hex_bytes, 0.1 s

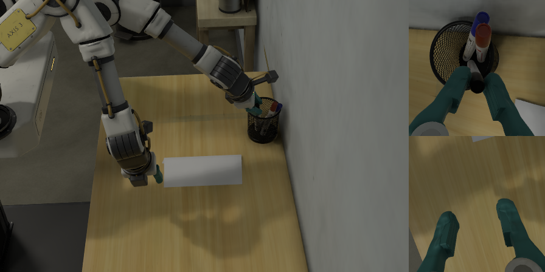R -154 1019 983, 11 92 37, 99 -13 1, 40. L 114 1036 1256, 44 83 35, -6 41 -91, 13. Camera 1175, -1 67 74, 100 2 0

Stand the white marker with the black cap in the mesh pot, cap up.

800800800800800800732800800800800800800960
